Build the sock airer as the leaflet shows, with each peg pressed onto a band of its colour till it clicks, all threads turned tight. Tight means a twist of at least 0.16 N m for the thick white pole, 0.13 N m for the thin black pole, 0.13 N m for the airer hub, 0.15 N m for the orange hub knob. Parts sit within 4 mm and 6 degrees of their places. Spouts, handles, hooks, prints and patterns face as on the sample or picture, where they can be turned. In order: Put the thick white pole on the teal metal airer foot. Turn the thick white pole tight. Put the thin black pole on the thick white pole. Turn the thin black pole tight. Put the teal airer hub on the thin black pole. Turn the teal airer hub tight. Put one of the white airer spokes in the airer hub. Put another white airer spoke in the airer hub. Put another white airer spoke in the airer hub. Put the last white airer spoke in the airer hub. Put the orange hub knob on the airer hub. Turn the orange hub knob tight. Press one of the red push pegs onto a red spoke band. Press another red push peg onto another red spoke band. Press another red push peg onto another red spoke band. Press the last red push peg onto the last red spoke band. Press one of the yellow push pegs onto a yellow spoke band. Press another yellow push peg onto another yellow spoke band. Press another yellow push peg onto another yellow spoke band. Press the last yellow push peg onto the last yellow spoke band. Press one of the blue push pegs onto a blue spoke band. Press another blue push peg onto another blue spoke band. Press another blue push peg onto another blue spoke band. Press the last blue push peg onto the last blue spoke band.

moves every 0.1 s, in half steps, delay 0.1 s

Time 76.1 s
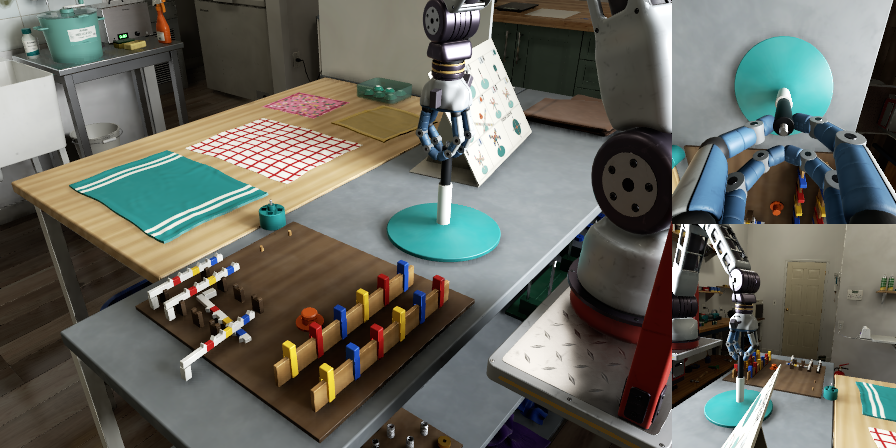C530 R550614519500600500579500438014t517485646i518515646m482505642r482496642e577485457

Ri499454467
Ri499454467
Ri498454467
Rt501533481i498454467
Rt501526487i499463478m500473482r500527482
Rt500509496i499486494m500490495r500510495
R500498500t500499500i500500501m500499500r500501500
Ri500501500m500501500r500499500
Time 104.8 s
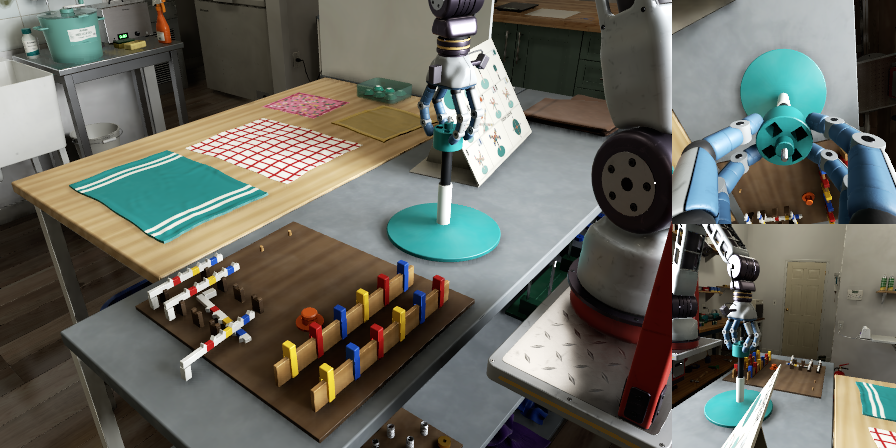C530 R553605522500600500558500419044t519471646i518531646m482530646r482469646e580483454

R500500500501448501500t499492500i500506500m500507500r500494500
R500500500500424500500t499492501i500507500m500509500r500493500
R500500500500406500500i500504500m500506500r500496500
R500500500499398501500t500498500m500502500
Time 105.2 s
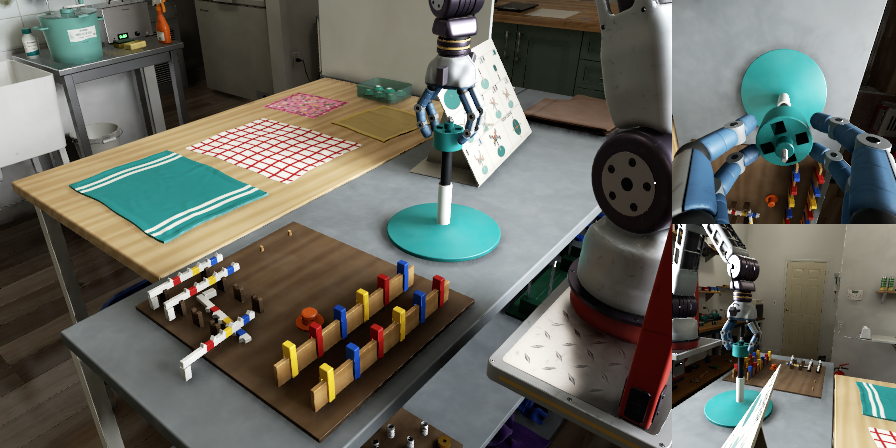C530 R553605522500600500587500451057t518464646i518536646m482536646r482464646e580483454

R500500500499396501500
R500500500501396501500
R500500500501396501500
R500500500500396500500
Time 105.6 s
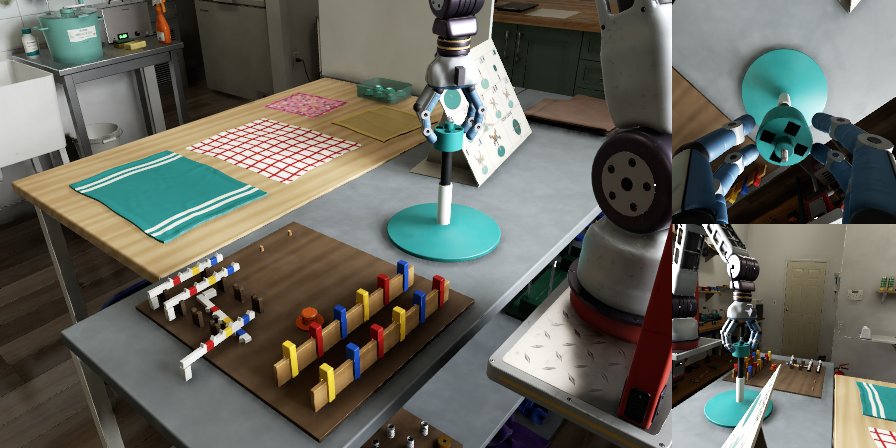C530 R553604522500600500594500533059t518463646i518537646m482537646r482463646e580483454

R500502500500396500500
R500500500500396503500
R500500500500398503500
R500500500500414500500
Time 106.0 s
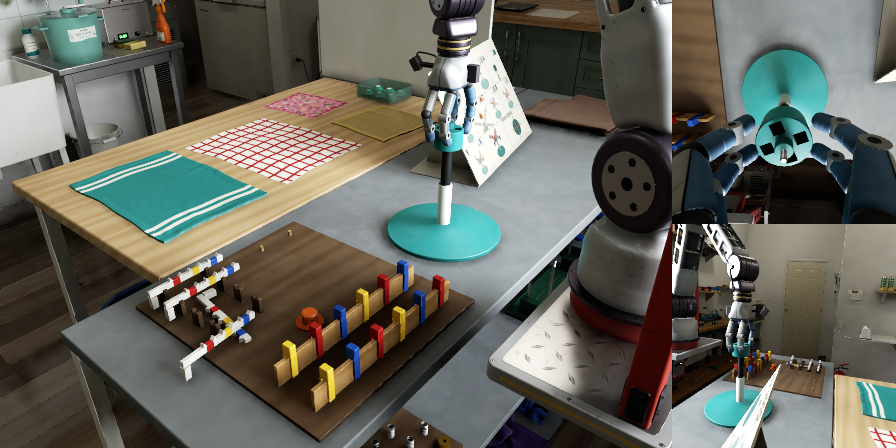C530 R553605522499600500554500584059t518463646i518537646m482537646r482463646e580483454

R500500500500434500500
R500500500500462500500
hold
R500500500500498500500
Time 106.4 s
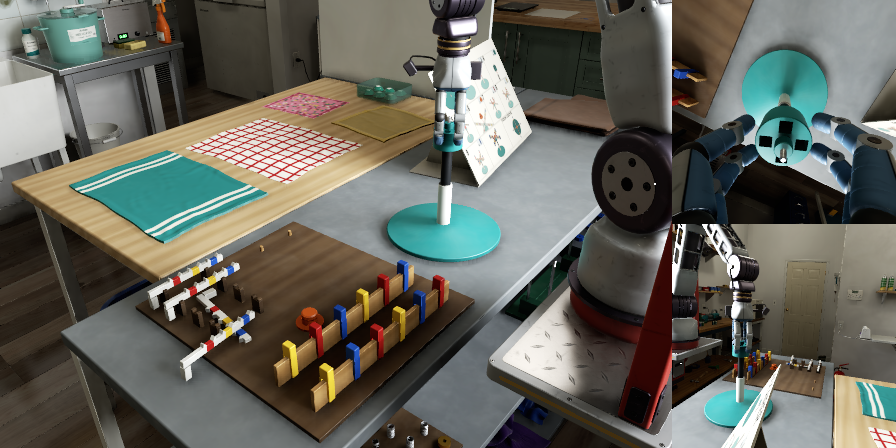C530 R553605522500600500517500599059t518463646i518537646m482537646r482463646e580483454

hold
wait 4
R500502500
hold
hold
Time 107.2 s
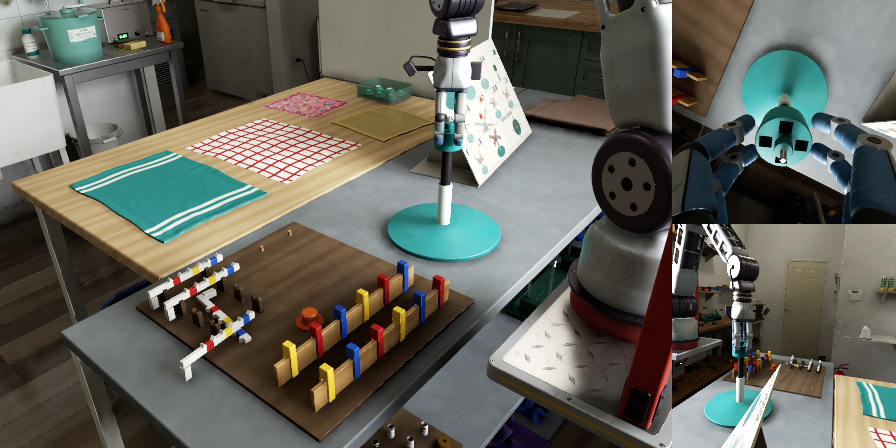C530 R553605522500600500517500599059t518463646i518537646m482537646r482463646e580483454

hold
R500500500500504500500t500503500i500497500m500497500r500503500
R500500500500508500500t500507500i500493500m500493500r500507500
R500500500500518500500t500510500i500490500m500490500r500510500
R500500500500530500500t500504500i500495500m500495500r500505500
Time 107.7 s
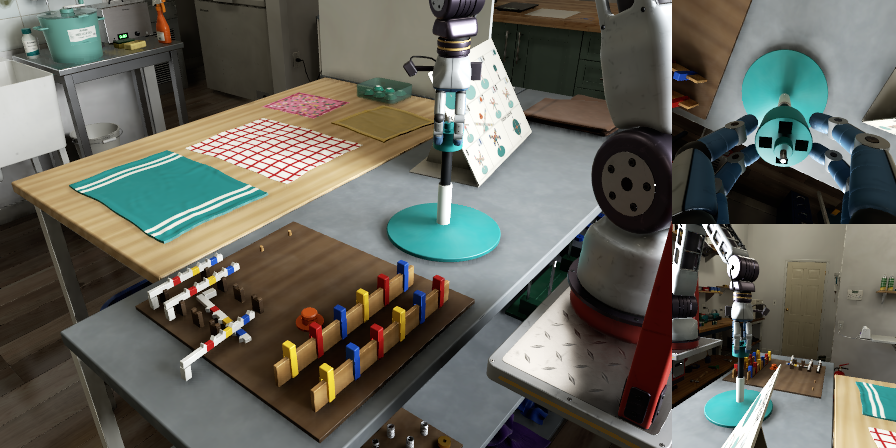C530 R553605522500600500521500598050t518467646i518533646m482533646r482467646e580483454

R500500500500556500500t500504500i500496500m500495500r500504500
R500500500500580500500t500506499i500491498m500491498r500509498
R500500500499592499500t500520494i500472490m500472490r500529490
R500500500499592499500t500532486i500456478m500456478r500544478
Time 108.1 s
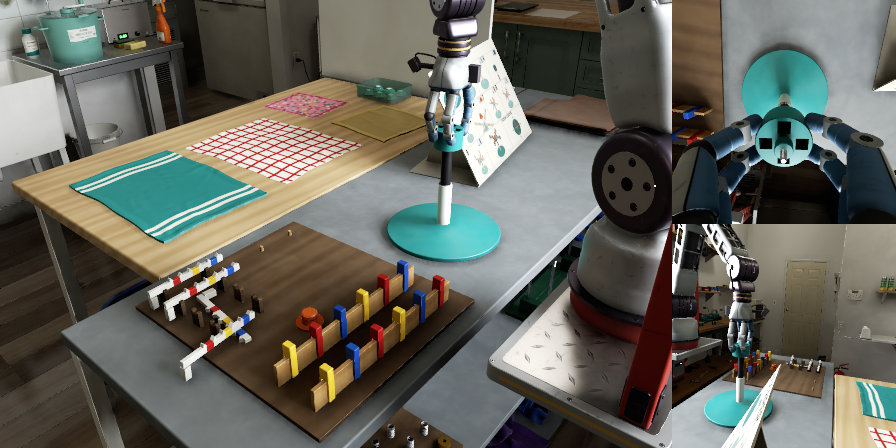C530 R553605522499600500562500579041t518472646i518528646m482528646r482472646e580483454

R500500500501580499500t500532485i500455477m500456477r500545476
R500498500501564499500t500528488i500459481m500460481r500541480
R500498500500548500500t500525490i500462483m500463483r500538483
R501498501500540500500t499524491i500464485m500465485r500535485
